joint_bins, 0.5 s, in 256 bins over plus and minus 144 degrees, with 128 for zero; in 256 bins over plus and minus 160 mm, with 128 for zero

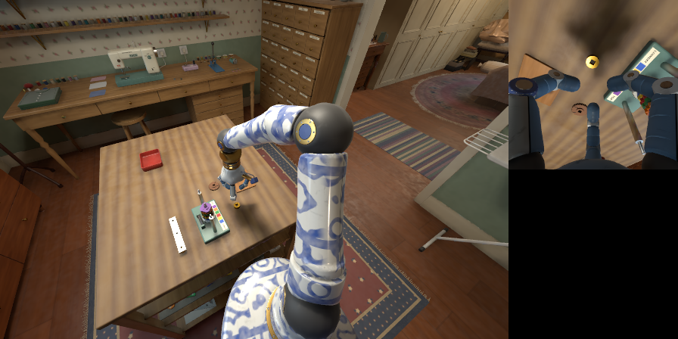R joints 25 31 44 107 -26 53 -73, 494 71 108, -1 0 -100, -25 97 0, 39, tips 0 -27 133, 24 14 132, -24 14 132. Torso joints 510. Base. Camera 18 129 720, 67 -19 -72, -28 -96 0

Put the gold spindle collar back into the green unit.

124 134 123 130 123 121 132 68 128 128 128 128 128 128 128 128 128 128 128 128 128
